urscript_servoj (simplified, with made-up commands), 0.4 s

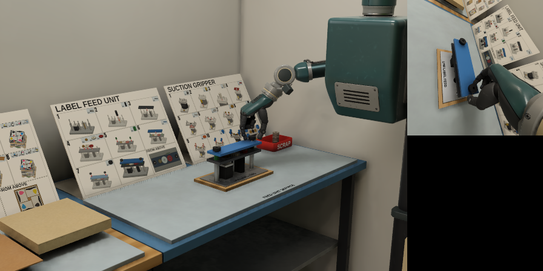R joints 63 60 -78 99 85 -45 -19, 543 -179 134, 1 -1 -100, 61 79 0, 18, tips 15 24 124, 15 71 125, 6 43 73, -10 41 64, -22 39 57. Torso joints 768. Base. Camera -529 1175 597, 67 -70 -26, -72 -69 0
servoj([1.1068, 1.0422, -1.3669, 1.7252, 1.4899, -0.7856, -0.3266])
rq_move(207)
set_thumb([0.015, 0.024, 0.124])
set_index([0.015, 0.071, 0.125])
set_middle([0.006, 0.043, 0.073])
set_ring([-0.010, 0.041, 0.064])
set_little([-0.022, 0.039, 0.057])
set_torso([0.768])
set_base([0.000, 0.000, 0.0000])

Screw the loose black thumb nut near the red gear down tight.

servoj([1.1403, 0.8664, -1.3088, 1.3880, 1.9264, -1.2191, -1.3096])
rq_move(206)
set_thumb([0.016, 0.024, 0.124])
set_index([0.015, 0.070, 0.125])
set_middle([0.006, 0.043, 0.074])
set_ring([-0.010, 0.040, 0.065])
set_little([-0.021, 0.039, 0.060])
set_base([0.000, 0.000, -0.0001])
